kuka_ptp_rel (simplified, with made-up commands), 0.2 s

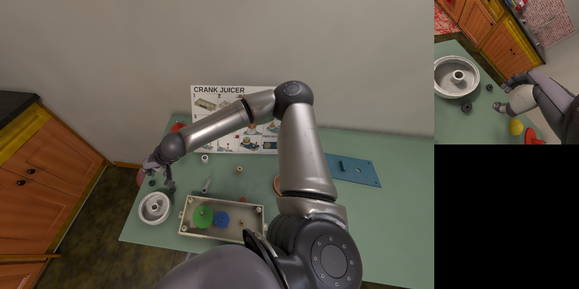R joints 106 32 66 120 -110 -38 40, 407 76 129, 0 0 -100, 50 86 0, 30, tips 13 18 104, 20 60 105, 5 61 105, -8 34 55. Torso joints 832. Base. Head -22 55. Camera 118 -28 634, 53 -21 -82, -37 -93 0

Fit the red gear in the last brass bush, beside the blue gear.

PTP_REL {A1 0.44, A2 0.87, A3 -0.57, A4 -3.80, A5 2.43, A6 0.32, A7 -1.54}
GRIP(30.4)
